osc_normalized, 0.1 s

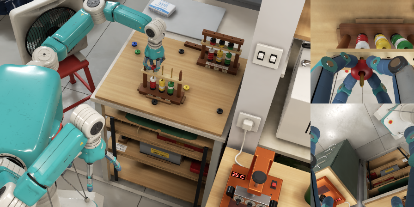R 349 -296 1197, 0 0 -100, 0 100 0, 126, tips 0 -73 123, 72 0 123, 0 72 123, -72 0 123. L 489 402 927, -1 0 -100, 89 46 0, 21, tips 0 16 123, 17 0 124, 0 -19 123, -18 0 124. Base. Camera 543 -1028 2349, -2 65 -76, 100 6 3

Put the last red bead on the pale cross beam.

[0.000, 0.000, 0.000, 0.000, 0.000, 0.000, -1.00, 0.000, 0.000, 0.000, 0.000, 0.000, 0.000, 0.000, 0.000, 0.000, 0.000, 0.000, 0.000, -0.001, 0.001, -0.036, 0.000, 0.000, 0.000, 0.90, 0.000, 0.000, 0.000, 0.000, 0.000, 0.000, 0.000, 0.000, 0.000, 0.000, 0.000, 0.000, 0.000, 0.000, 0.000]
